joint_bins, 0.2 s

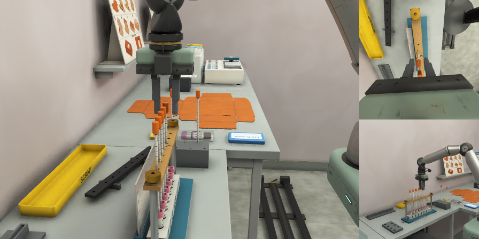R joints -4 24 19 88 -8 69 -66, 549 163 238, 0 0 -100, -100 0 0, 26. Torso joints 533. Camera 451 895 442, 9 -95 -30, -100 -9 0

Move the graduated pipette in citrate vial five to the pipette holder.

128 128 128 128 128 128 128 60 128
